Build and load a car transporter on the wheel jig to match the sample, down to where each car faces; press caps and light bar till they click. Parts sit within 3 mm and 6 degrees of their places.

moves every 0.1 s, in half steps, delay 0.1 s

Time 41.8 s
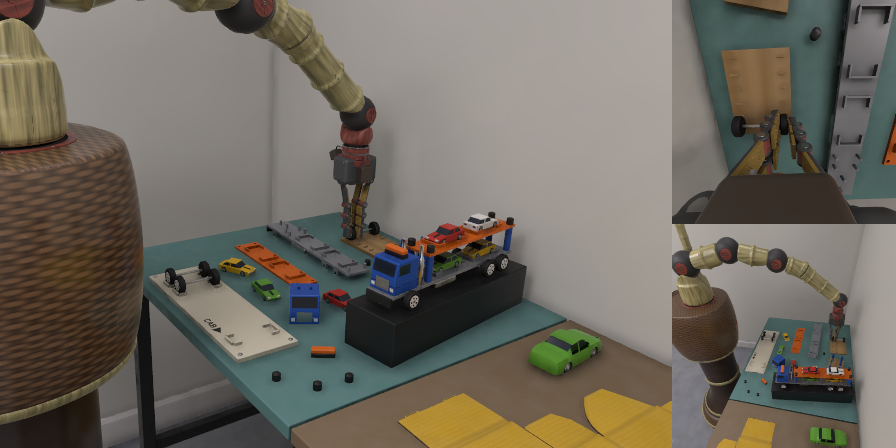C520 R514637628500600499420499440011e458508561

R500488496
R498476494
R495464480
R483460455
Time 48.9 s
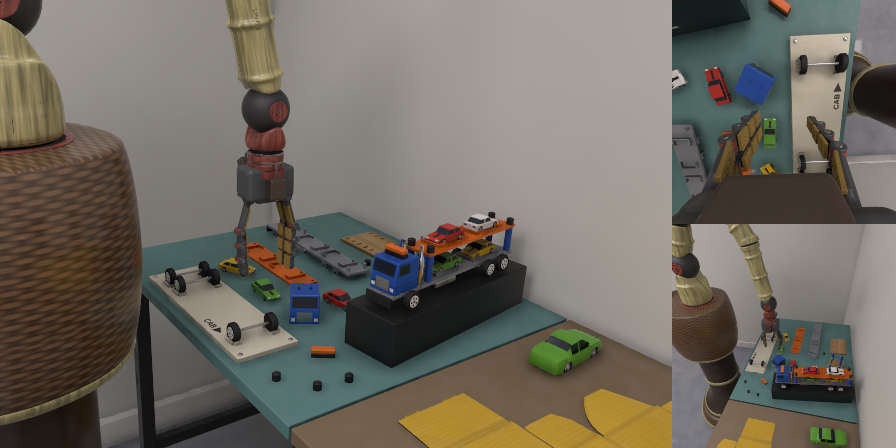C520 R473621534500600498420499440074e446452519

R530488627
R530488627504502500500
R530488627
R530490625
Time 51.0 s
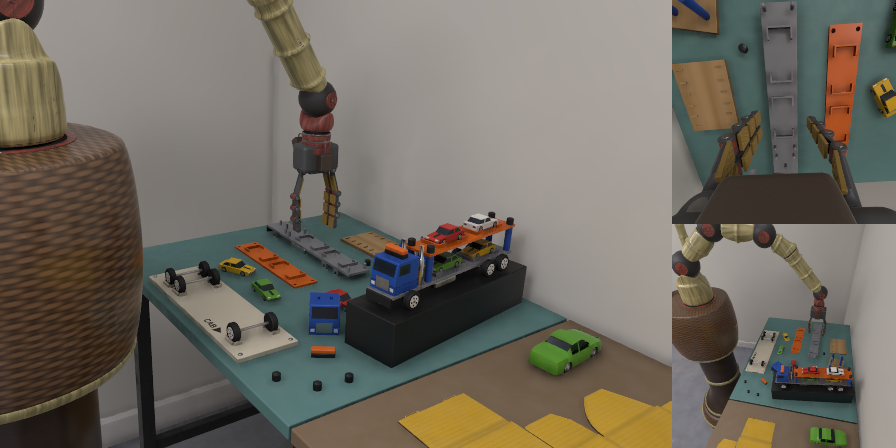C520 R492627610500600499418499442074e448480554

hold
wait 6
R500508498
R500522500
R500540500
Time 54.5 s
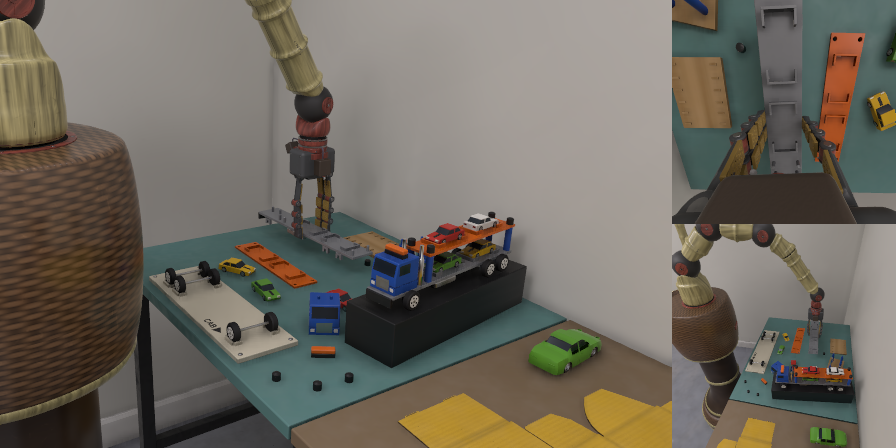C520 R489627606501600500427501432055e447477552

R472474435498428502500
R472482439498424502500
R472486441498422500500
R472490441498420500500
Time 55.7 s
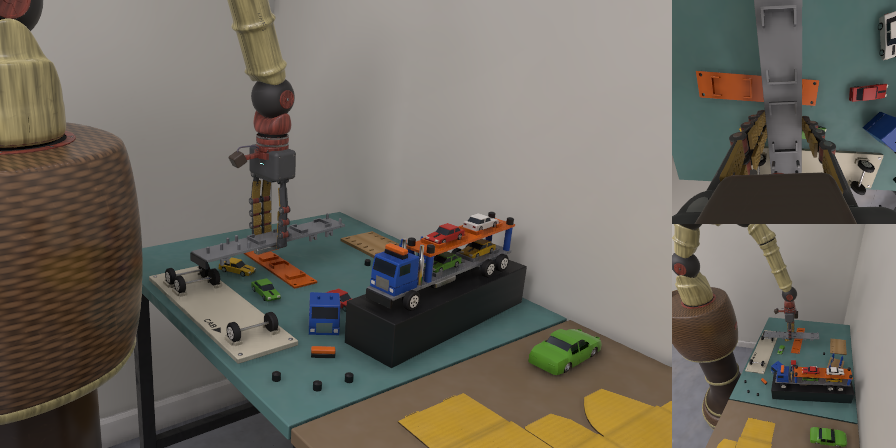C520 R472621571500600500568500427055e441457536

R472498441498422500500
R472500441500420500500
R472500441500420500500
R470500439498422500500
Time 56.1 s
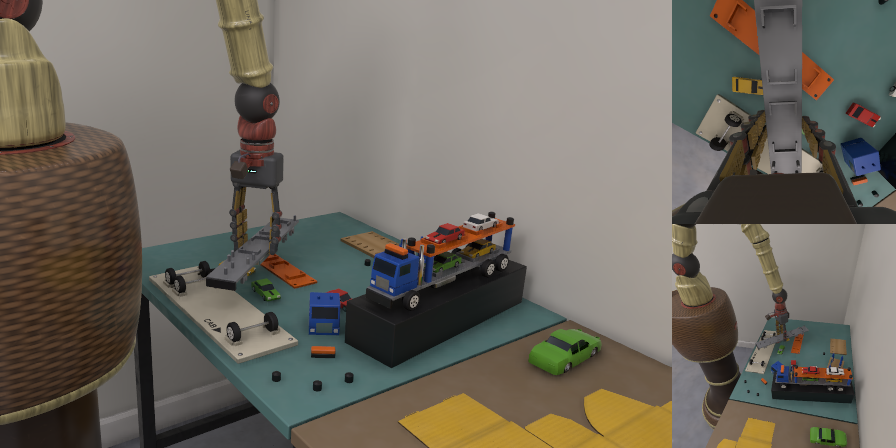C520 R465622558500600500598500483055e440454531

R468500435498424500500
R464504429498428500500
R464506425500436500500
R464510427500452500500
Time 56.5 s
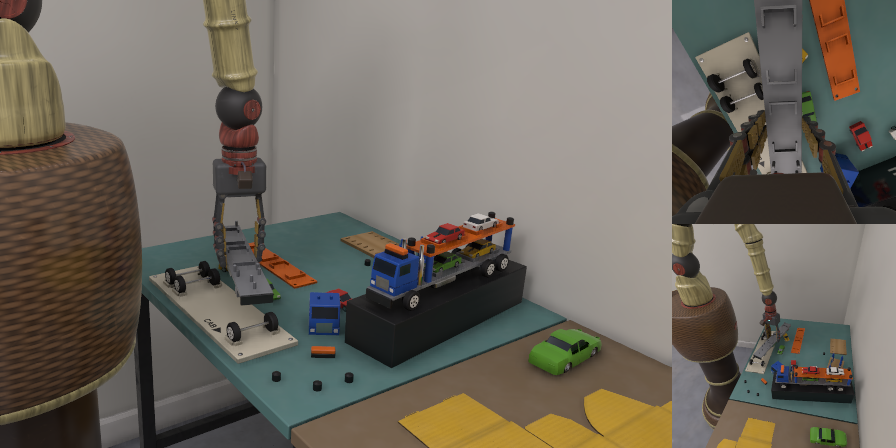C520 R459622547500600500595500531055e439452526

R470512437500470500500
R477514455498486500500
R487516474500494500500
R492510486
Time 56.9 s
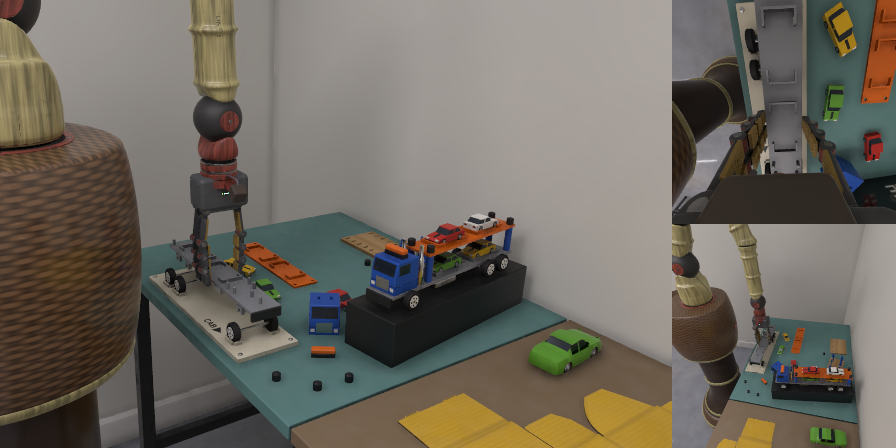C520 R453625533500600500581500558055e441453522

hold
R500496498500500500500
hold
hold
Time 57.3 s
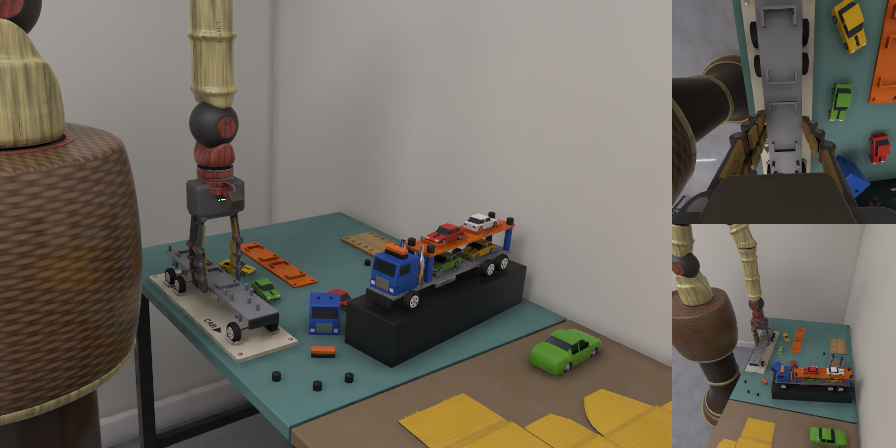C520 R451627531500600500580500560055e442454522

Re514498514
hold
hold
hold
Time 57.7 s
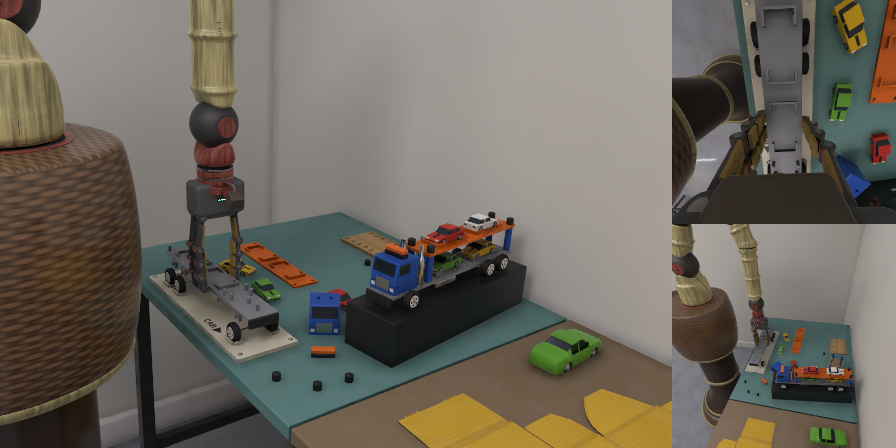C520 R451627531500600500580500560055e443454523

R498496498
hold
hold
hold
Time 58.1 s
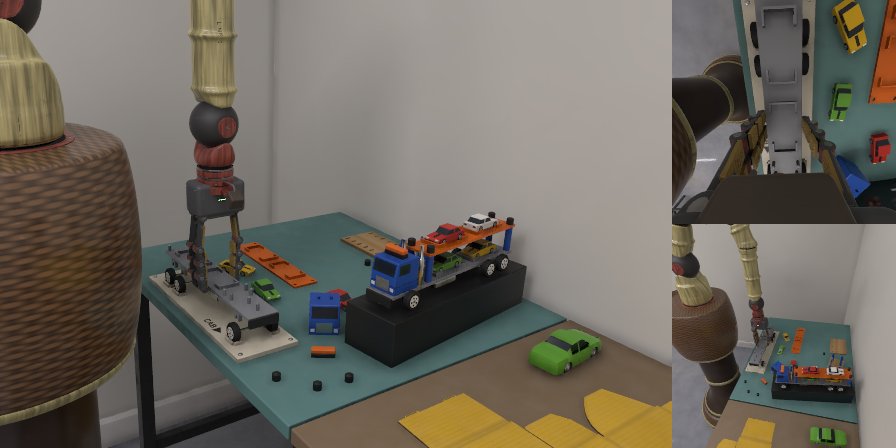C520 R451627531500600500580500560055e442454523

hold
hold
R500496500
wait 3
R500498498
R500504498500498500500
R500508498
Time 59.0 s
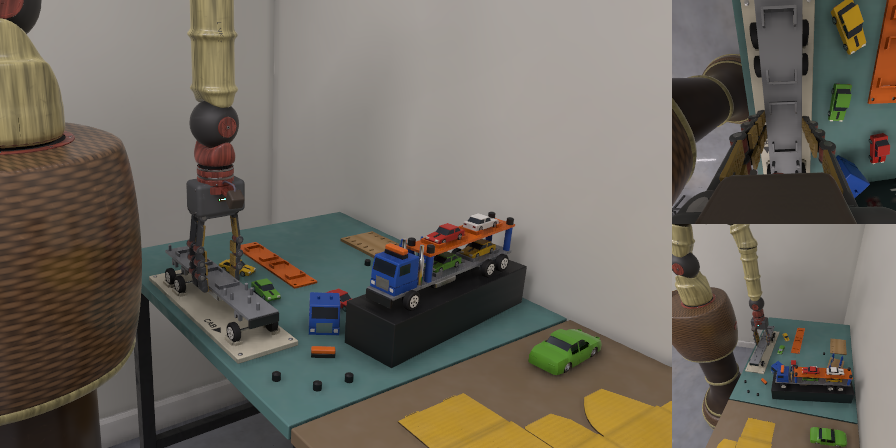C520 R451627531500600500580500560055e442454523

R498508498
R498506498
R498506498
R500508498
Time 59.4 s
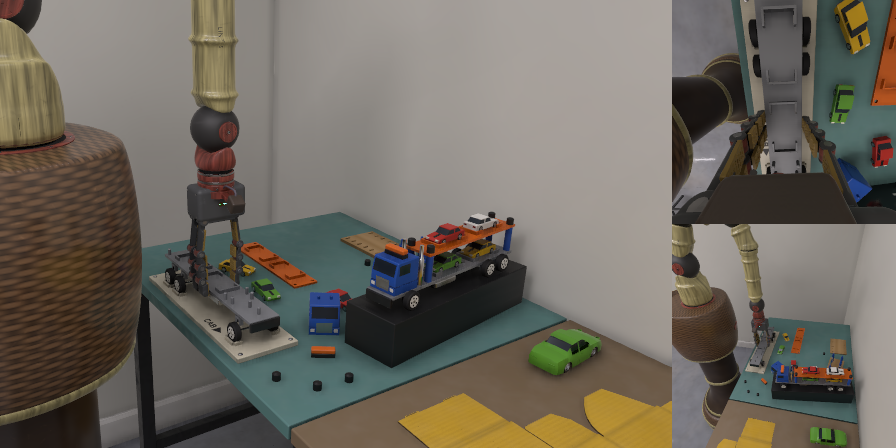C520 R451629531500600500580500560055e443456523

R500508498
R500508498
R500508498
R500508498
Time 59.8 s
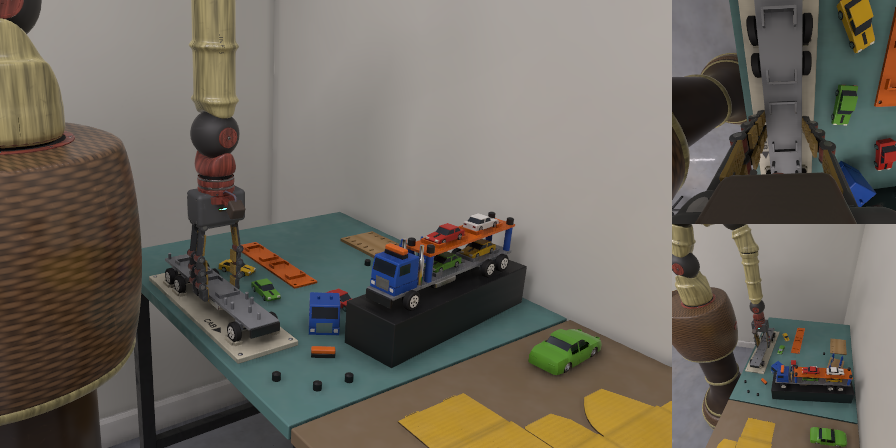C520 R451632531500600500580500560055e443459524

R498506498
R498504498
hold
hold
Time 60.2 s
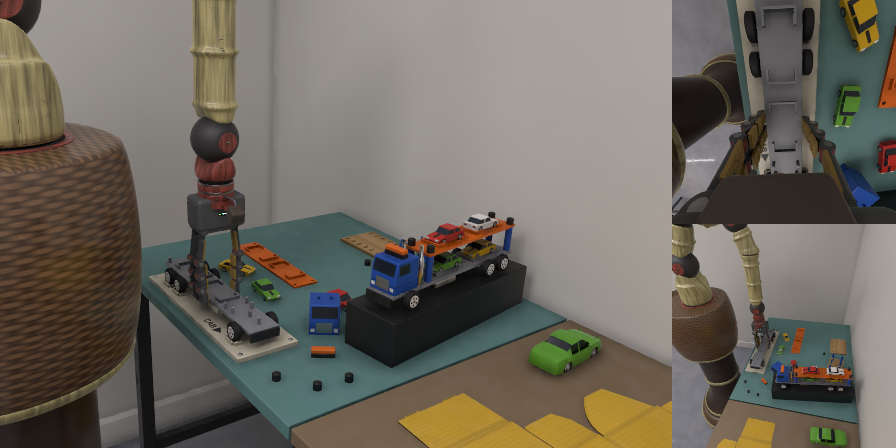C520 R451634531500600500580500560055e444460524

R500500500500500500510
R500498500
hold
R500496500
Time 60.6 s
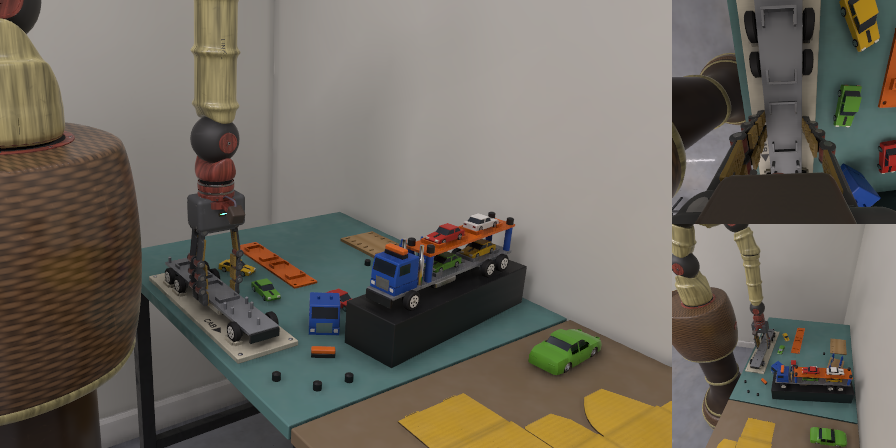C520 R451634531500600500580500560055e445460525

R500486500
R500472500
R500458500
R504452500
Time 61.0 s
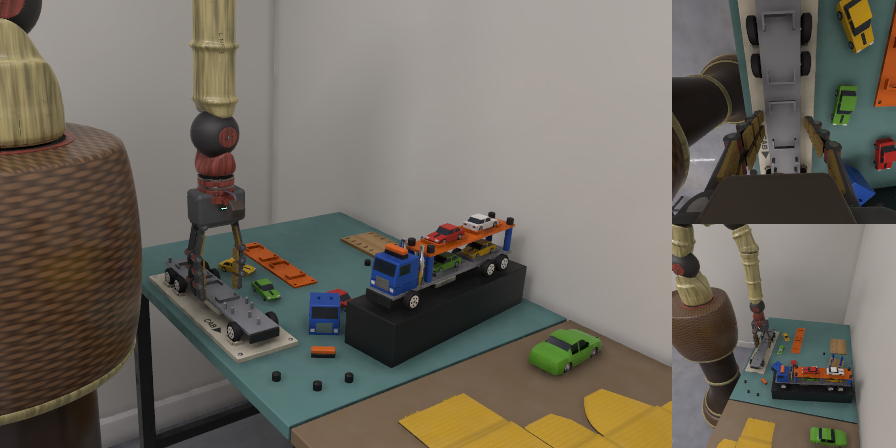C520 R451631531500600500580500560065e443458524

R524454511
R547460524500502500500
R575466540500508500500
R594472553500512500500
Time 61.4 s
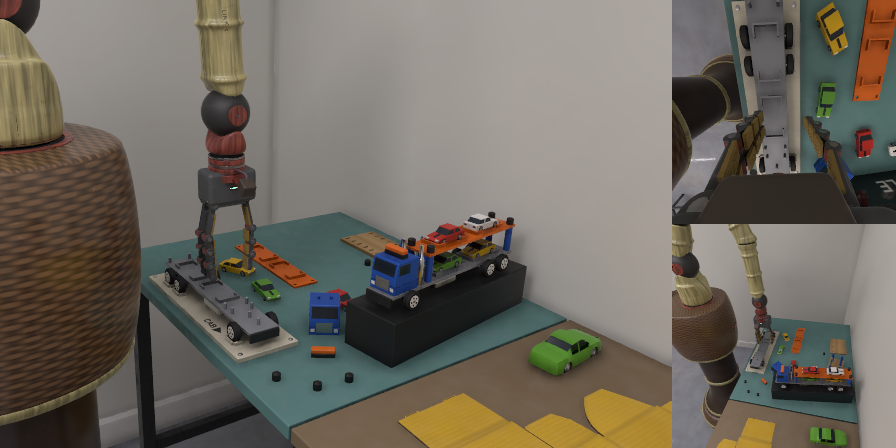C520 R456623534500600500580500560065e442451521

R606476559500518500500
R612480560500524500500
R614482562500526500500
R612484562500528500500
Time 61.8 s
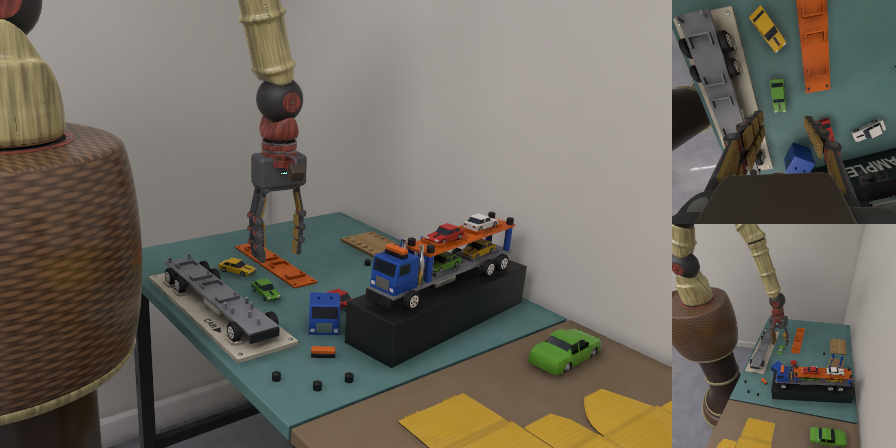C520 R480618547500600500588500547065e448451522

R612486562500528498500
R612486562502528498500
R612486562502528498500
R612486562502528498500
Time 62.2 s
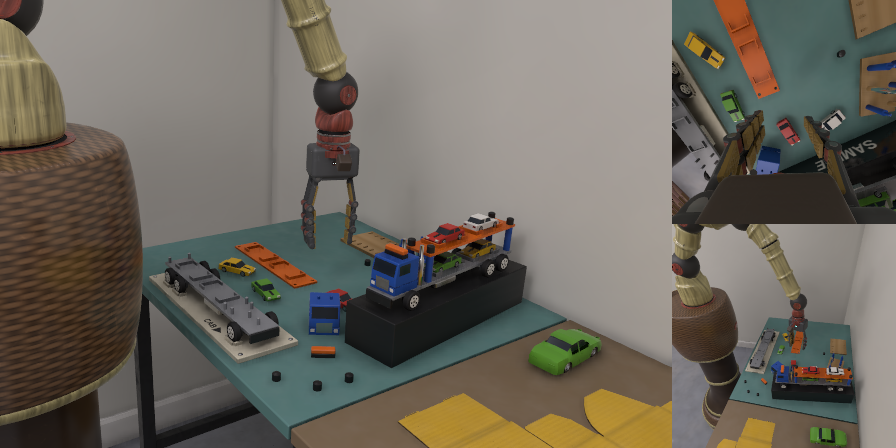C520 R504615560499600500596501528065e457457526

R612486564500526498500
R610488564500524498500
R602492559502520498500
R592496551502516498500
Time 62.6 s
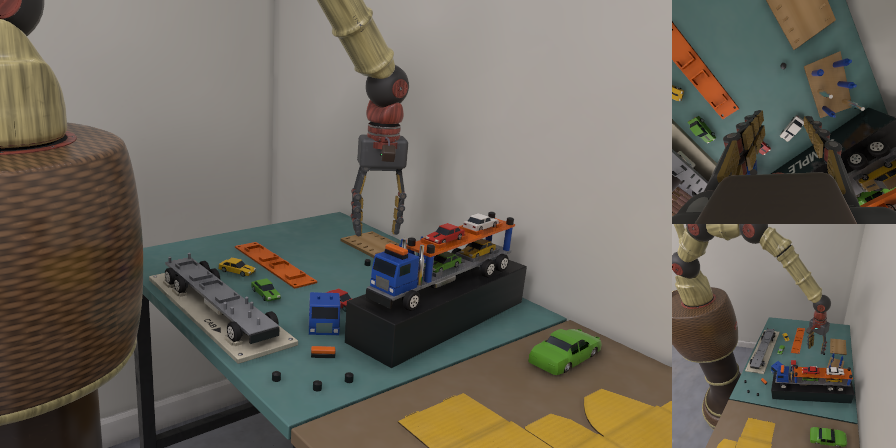C520 R525614572499600499599501512065e466468530

R577500542502510498500
R561504534
R539510523500502496500
R524510515
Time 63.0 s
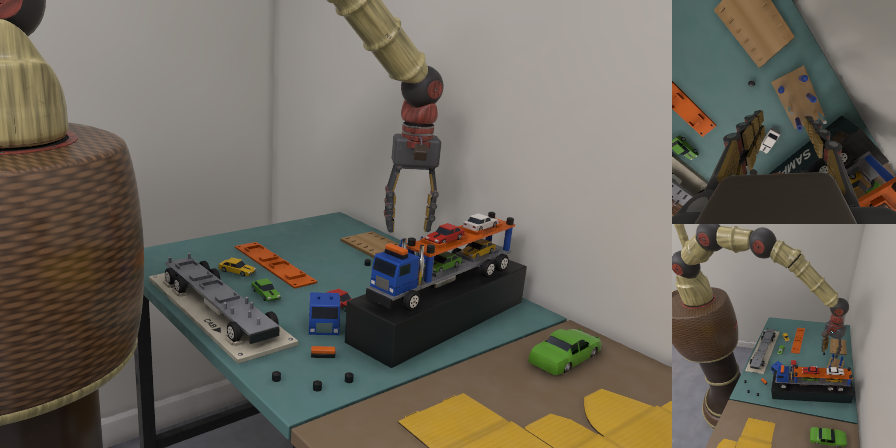C520 R542614581499600500600501504065e473481534

R508506506
R500500502502500498500
R496498498
hold
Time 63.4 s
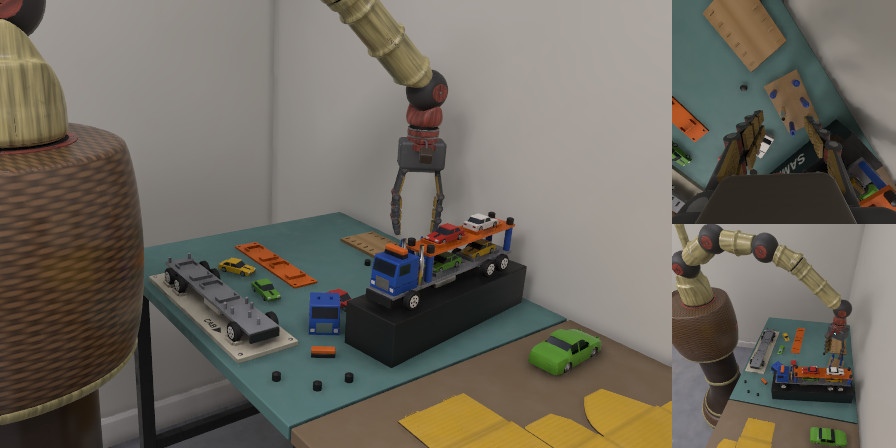C520 R546616583500600500600500503065e474485535

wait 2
R496496500
R494496500
hold
R496496500
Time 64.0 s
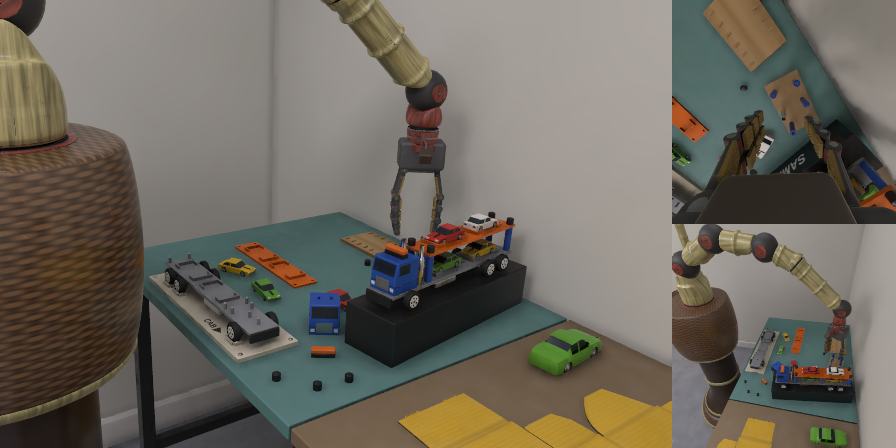C520 R546617583500600500600500503065e474485535

hold
hold
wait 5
R498506498500500500463
R498518496
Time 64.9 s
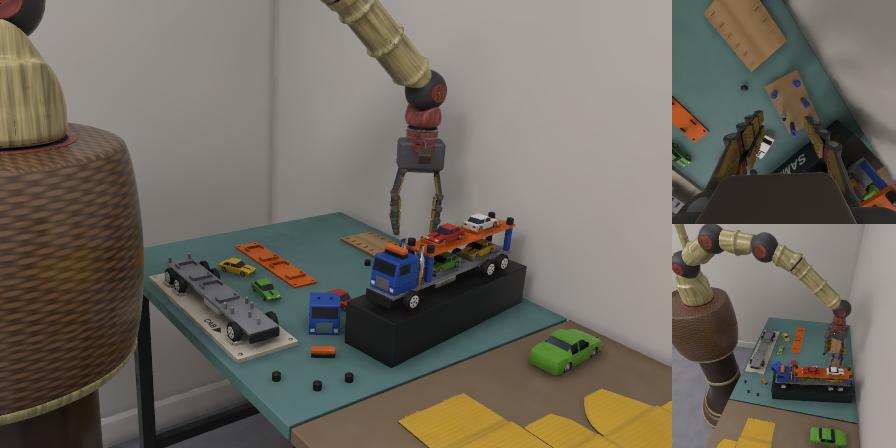C520 R546617583500600500600500503065e474485535

R498536496
R500544496
R498550498
R498548498
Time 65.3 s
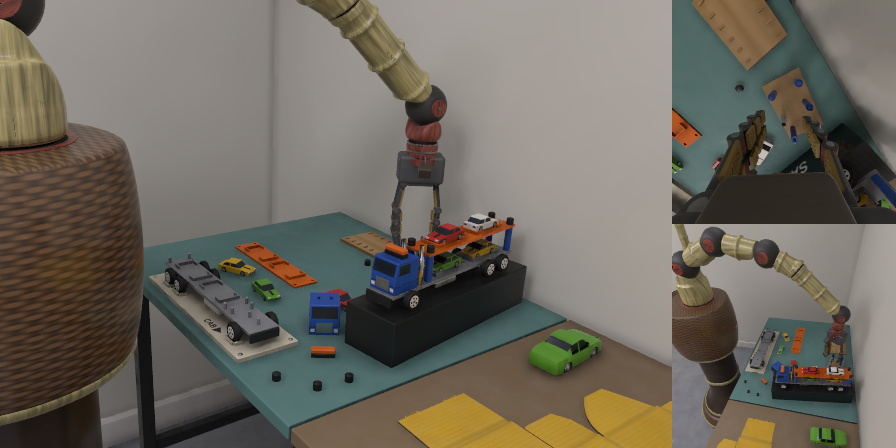C520 R546625583500600500600500503056e476491535

R496538500
R498526500
R496510500
R496502498
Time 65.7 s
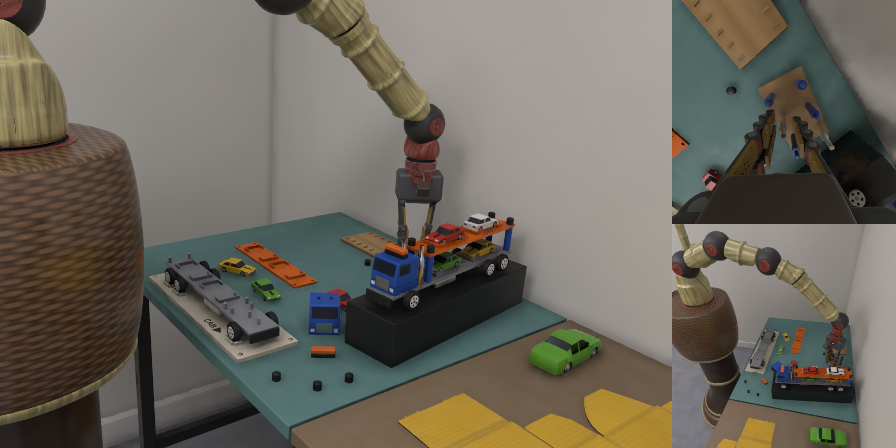C520 R546633583500600500600500503028e477498536

hold
hold
R498496500502500500472
hold
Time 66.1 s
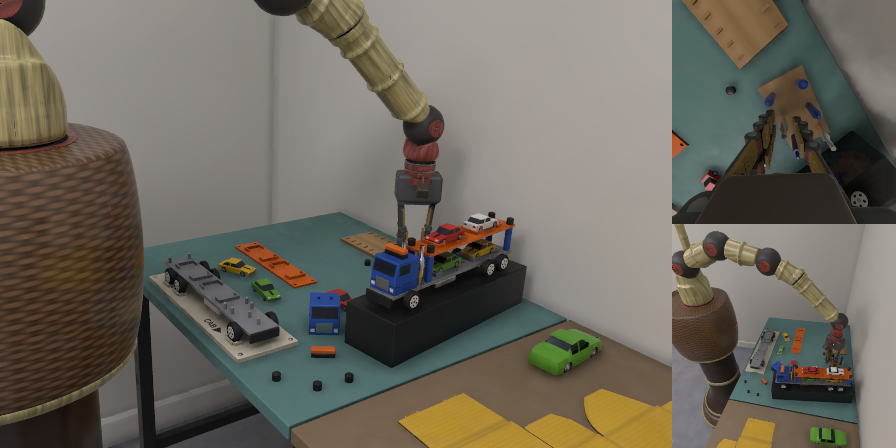C520 R546633583500600500600500503028e477499536

hold
hold
hold
hold
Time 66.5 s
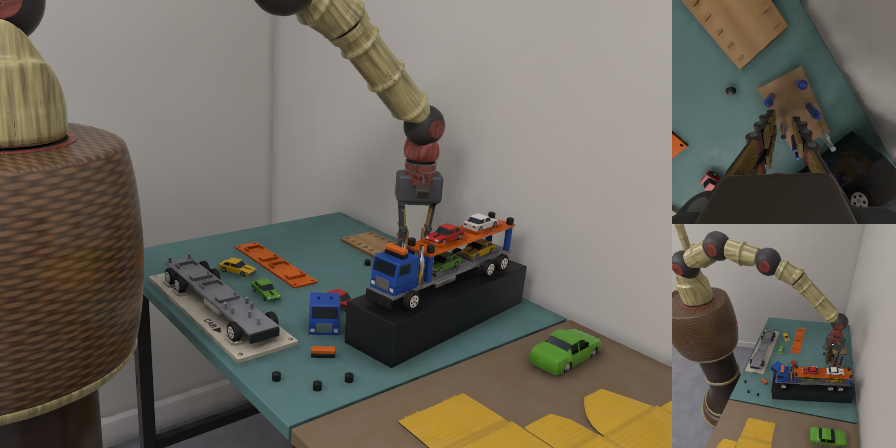C520 R546633583500600501600500503023e477499536

hold
hold
hold
hold
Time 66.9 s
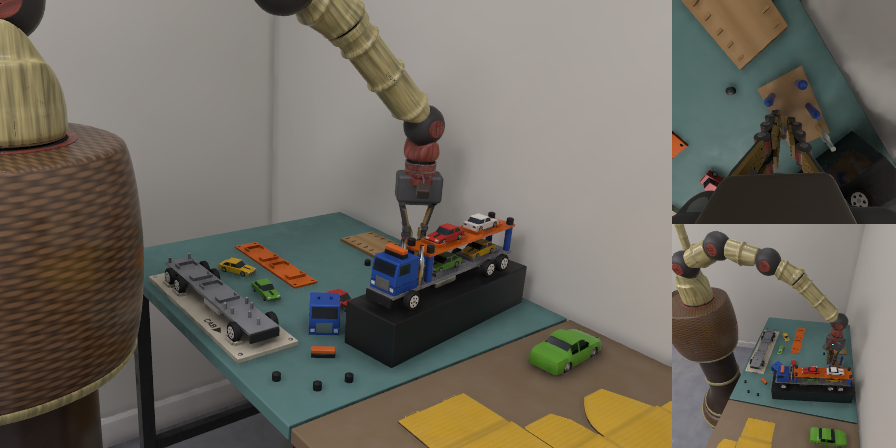C520 R546633583500600501600500503010e477499536

R496492498
R498482498
R496468498
R484458487
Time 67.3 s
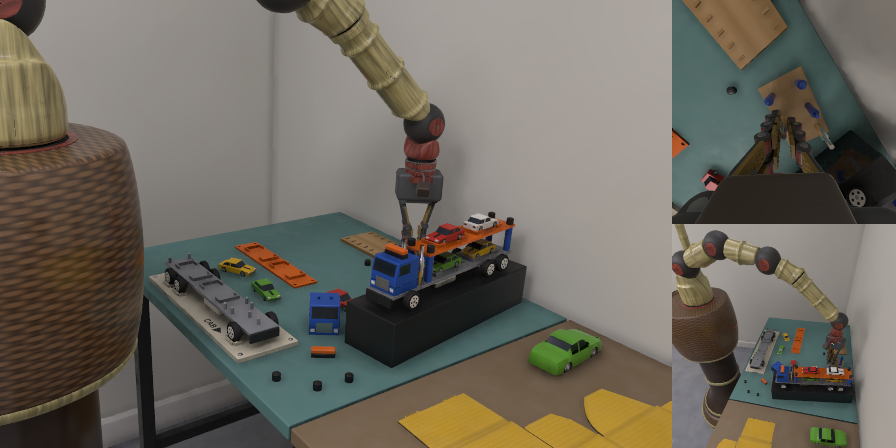C520 R546632583500600501600500503010e477498535

R471456475
R449460456
R432466440
R414474425498500502500
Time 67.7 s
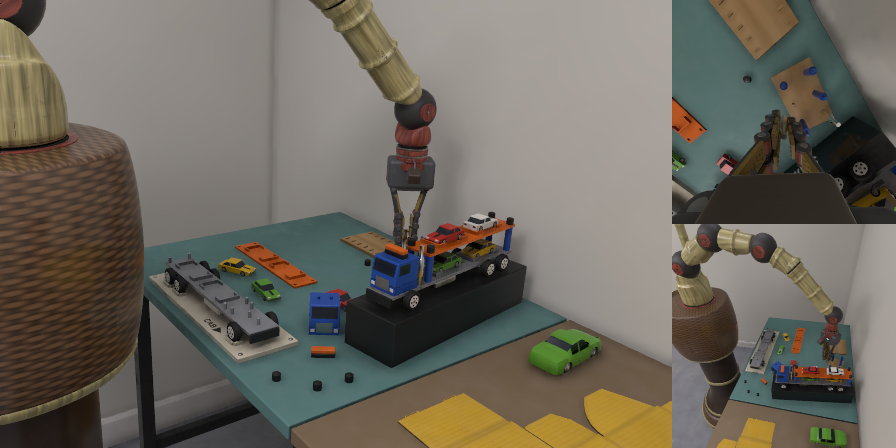C520 R539624577501600501600499503010e474485533

R407478417
R403484415
R401486413
R401488413
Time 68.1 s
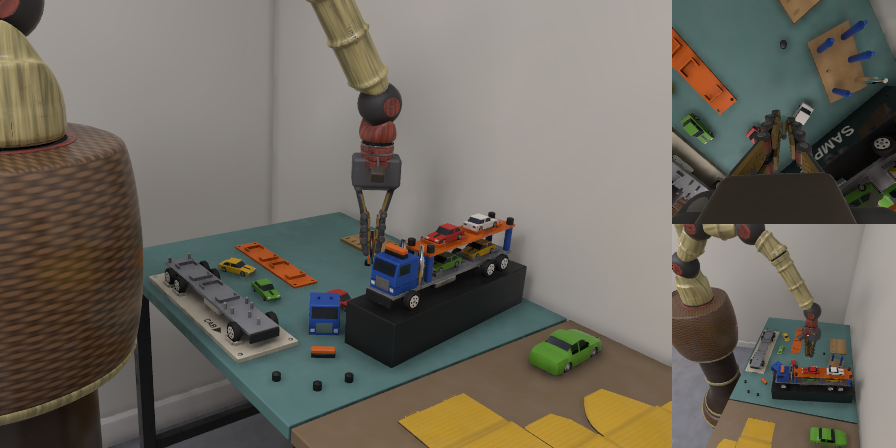C520 R520620560501600501600499503010e467468526

R403488413500502502500
R401488413
R401490413
R401490413
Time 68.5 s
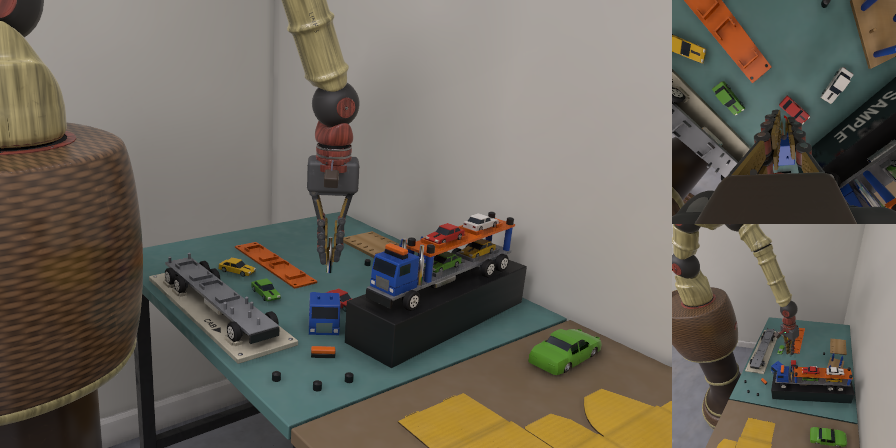C520 R499618542500600502600500502010e459456518

R403492413
R409494419498502500500
R418498427
R432504440
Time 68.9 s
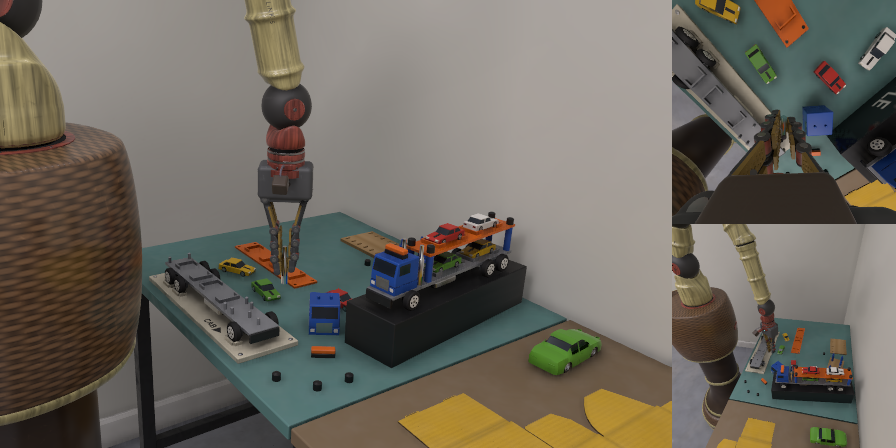C520 R480617525501600501600499502010e453449510

R445508452
R463512467
R475514479
R488508490
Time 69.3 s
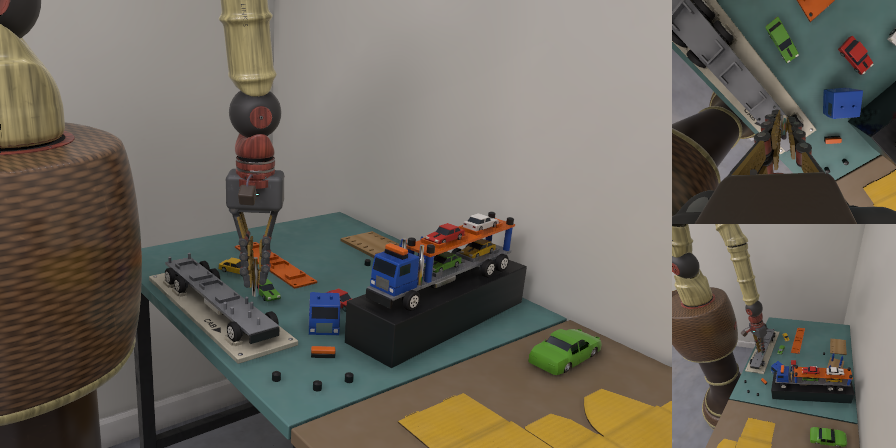C520 R471619516500600501600500502010e451448506

hold
hold
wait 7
R496500500
R496502500
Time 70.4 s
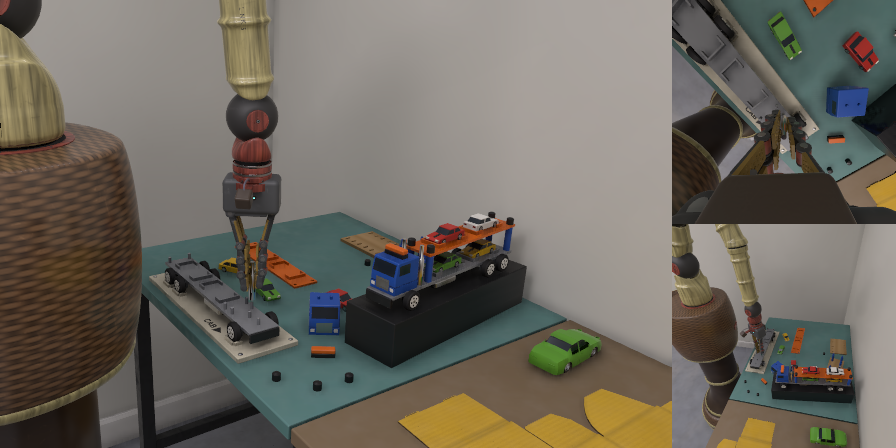C520 R469621515500600501600500502010e451449506

R498506500
R498508500
R498510500
R498510498
